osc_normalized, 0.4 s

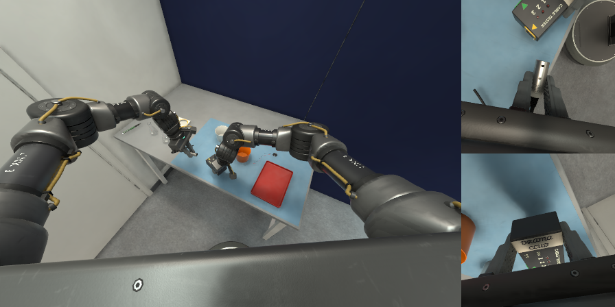R 529 24 913, 24 19 -95, -62 78 0, 60. L 584 161 977, -10 -29 -95, -94 34 0, 17. Base. Camera 124 -4 1586, 59 -4 -81, -6 -100 0

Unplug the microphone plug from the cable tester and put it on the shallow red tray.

[-0.020, 0.013, -0.326, -0.004, -0.001, -0.167, 0.09, 0.002, -0.005, 0.004, -0.003, 0.002, 0.015, 1.00, 0.000, 0.000, 0.000]
